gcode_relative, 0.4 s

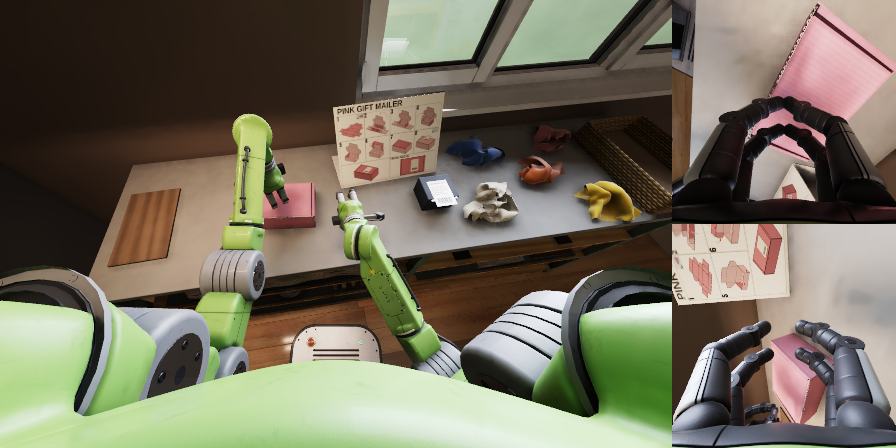R 515 -27 143, 81 12 -57, -56 -9 -82, 26, tips 19 -21 147, 18 20 146, -18 21 146, -18 -21 146. L 523 190 152, 0 0 -100, 86 50 0, 0, tips 19 5 146, 18 -7 147, -18 -6 146, -18 7 146. Base. Head 0 60. Camera 100 2 738, 50 0 -87, 0 -100 0

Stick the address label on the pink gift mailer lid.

T1 G91 G1 X-0.1 Y-0.4 Z0.0 A0.0 B0.0 C0.0 S26.0
T2 G91 G1 X-0.1 Y-0.4 Z0.1
M100 (base) -7.2 -118.7 -0.2
